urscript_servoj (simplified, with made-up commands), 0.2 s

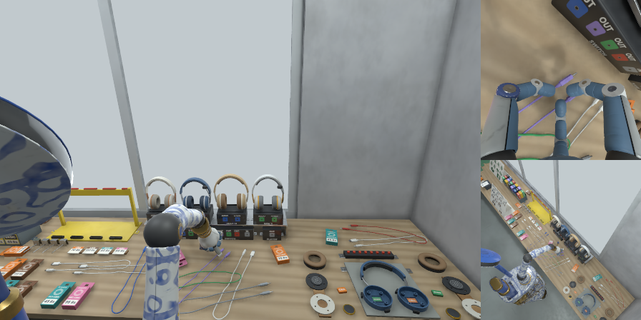R joints -5 23 -4 100 -20 35 102, 613 -40 32, 39 -21 -90, 0 -97 23, 20, tips 0 -18 133, 16 9 132, -16 9 132. Torso joints 326. Base. Camera -312 -239 784, 94 8 -33, 7 -100 -4
servoj([-0.0827, 0.3968, -0.0691, 1.7503, -0.3409, 0.6154, 1.7876])
rq_move(219)
set_thumb([0.000, -0.018, 0.133])
set_index([0.016, 0.009, 0.132])
set_middle([-0.016, 0.009, 0.132])
set_torso([0.326])
set_base([0.000, 0.000, 0.0000])

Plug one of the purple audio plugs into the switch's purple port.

servoj([-0.1211, 0.4625, -0.1177, 1.7359, -0.3760, 0.5768, 1.8863])
set_thumb([0.000, -0.018, 0.132])
